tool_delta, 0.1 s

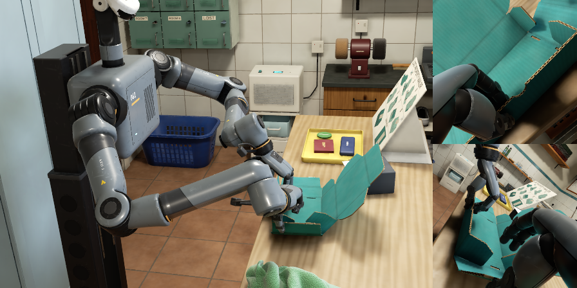R 142 751 1257, 16 93 33, 43 -36 83, 59, tips 17 8 124, 27 83 124, 6 83 125, -13 40 66. L 136 805 1472, -13 99 4, -93 -13 34, 0, tips 17 -41 122, 24 -56 124, 6 -54 124, -13 -50 120. Base. Camera 1688, -2 39 92, 100 5 0

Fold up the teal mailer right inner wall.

R499528495504500500498t500503500i500500500m500500500r500500500 L500501510498500500501t505470484i499518492m500509496r500502499 B500500500
